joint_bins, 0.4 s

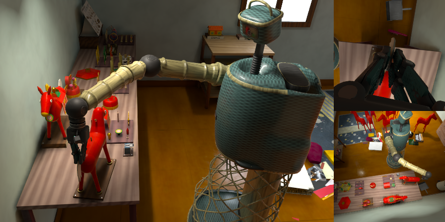R joints 103 -12 79 53 113 77 -26, 809 376 277, 0 19 -98, 100 -2 0, 9. Torso joints 602. Base. Camera 408 1312 1153, 3 -84 -54, -100 -7 4

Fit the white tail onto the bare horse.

127 132 127 134 127 125 129 15 128 128 128 128
